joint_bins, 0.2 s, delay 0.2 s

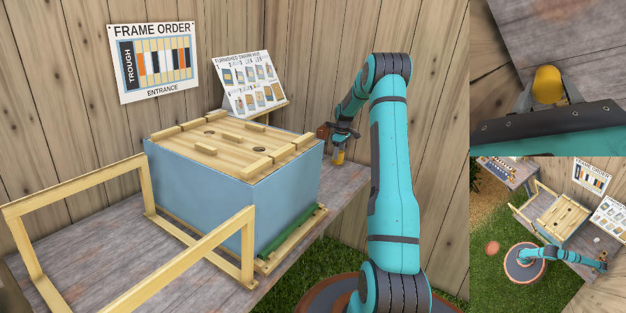R joints 66 35 89 0 56 -58, 416 -789 50, 0 0 -100, 14 99 0, 54. Base. Camera 95 644 716, 50 -75 -44, -83 -55 -1

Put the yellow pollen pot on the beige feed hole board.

127 124 127 128 133 129 113 128 128 128
